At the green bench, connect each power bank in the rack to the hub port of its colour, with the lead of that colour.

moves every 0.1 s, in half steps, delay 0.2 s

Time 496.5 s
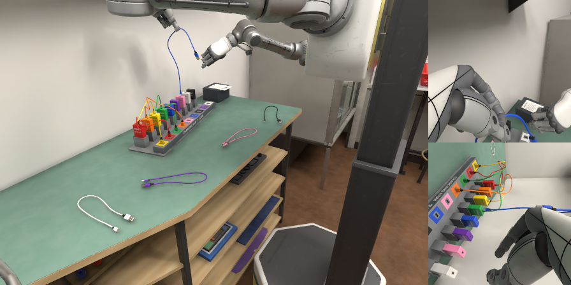C528 R490574579439564546440500420010t515531635i517569636m507547580r489543571e615568593 L464531545547583529533514407000t519453622i520443623m507452568r489453560e459496418

R483500481500498500500 L460502519495466493500t504470482
R468502465500494500500 L464502518495470495500t504470482
R455502451500492500500 L468502515495472495500t504469481
R443504438500492500500 L474500512495476495500t504469481
R436504431500492502500 L477500510495480497500t504469481
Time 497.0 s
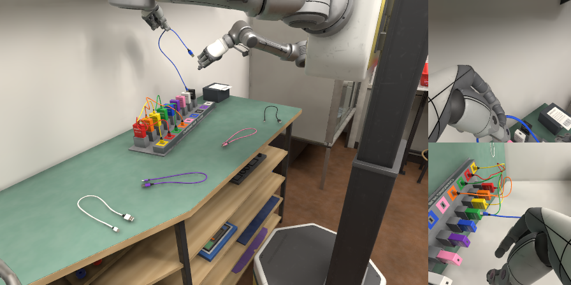C528 R484575574438564544442500418010t515531635i517569636m507547580r489543571e610569592 L452531551543582538560505420000t519453622i520443623m507452568r489453560e459493422

R433506428500490502500 L481498509498484498500t504469481e500494522
R436506429500490500500 L487498508498488498500t504469481
R443504438498492500500 L493500505498490498500t504469481
R453504449498492502500 L496500503t504469481
R470502462500494502500e464500476 L500498500500496500500t504469481
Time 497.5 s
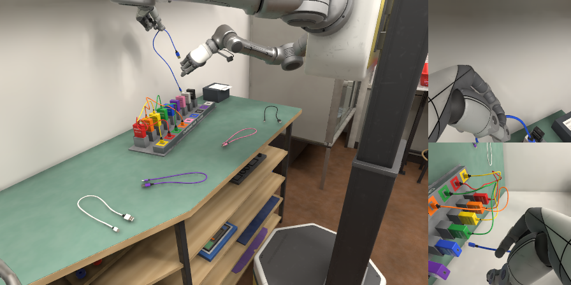C528 R466577555434564539449501414010t515532635i517569636m507547580r489543571e590570584 L445532554540582542572500431000t519453622i520443623m507452568r489453560e459491427

R482500477e475500482 Lt504469481
R494498489500498500500e487498492 Lt504469481
Lt504469481
R504498501 L504498501t504469481
Lt504469481
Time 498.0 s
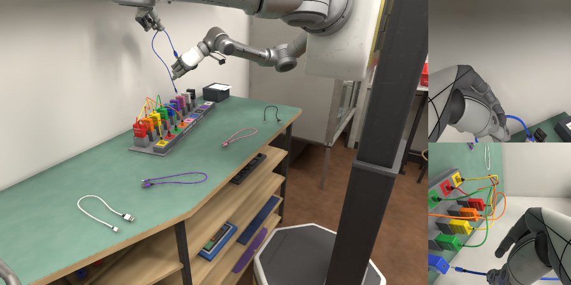C528 R459577548433564537452500412010t515531635i517569636m507547580r489543571e582570578 L445532554539582543574500433000t519453622i520443623m507452568r489453560e459492427

Lt504469481
Lt504469481
R504498501 L506498499t504469481
L506496501t504469481
Lt504469481
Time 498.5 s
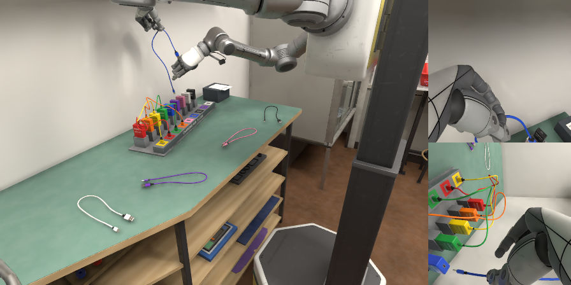C528 R459578548433564537452500412010t515531635i517569636m507547580r489543571e582570578 L445532555539582543574500433000t519453622i520443623m507452568r489453560e459492427

Lt504469481
Lt504469481
Lt504469481
Lt504469481
Lt504469481
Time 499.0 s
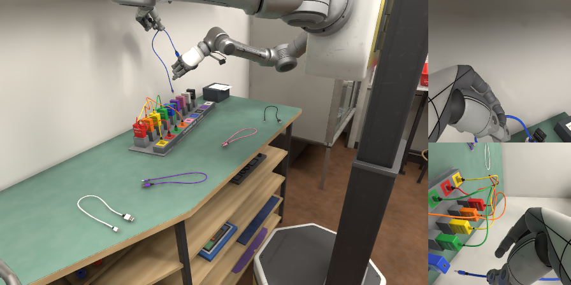C528 R459578548433564537452500412010t515531635i517569636m507547580r489543571e582570578 L445532555539582543574500433000t519453622i520443623m507452568r489453560e459492427

Re498510486 Lt504469481
Re495532458 Lt504469481
R502498500e493548434 Lt504469481
Re489548423 Lt504469481
Re487542419 Lt504469481
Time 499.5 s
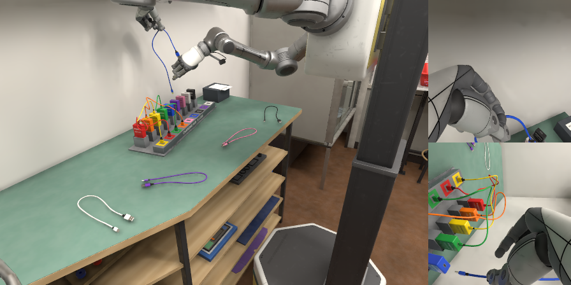C528 R459578548432564536453500412010t515531635i517569636m507547580r489543571e582573574 L445532555539582542574500433000t519453622i520443623m507452568r489453560e459492427

Re484536415 Lt504469481
Re486524439 Lt504469481
Lt504469481
L504498501t504469481
Lt504469481
